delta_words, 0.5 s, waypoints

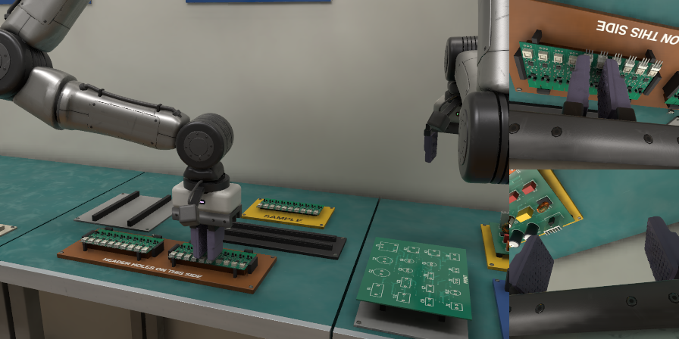R 364 234 868, 8 99 11, -83 0 56, 94. L -72 346 736, 0 100 0, -94 0 33, 13. Base. Camera 1186, 0 28 96, 100 0 0

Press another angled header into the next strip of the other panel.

R right 0 tipaway 0 L left 1 down 11 tipaway 0
